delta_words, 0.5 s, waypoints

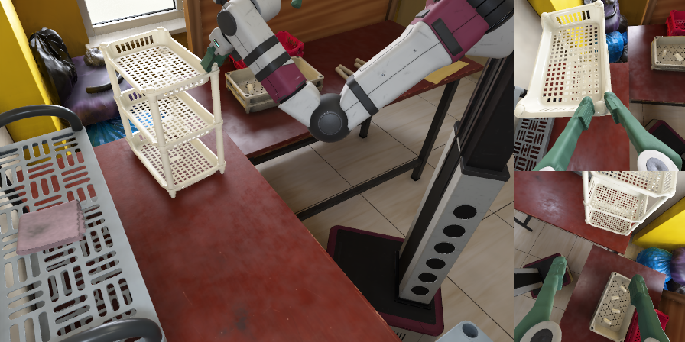R 67 368 1055, -39 86 -33, -63 1 78, 100. L -97 418 797, -47 76 44, 68 0 73, 18. Camera 763, 0 69 73, 100 0 0

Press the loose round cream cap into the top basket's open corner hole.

R up 1 L up 10 tipaway 0 close 2
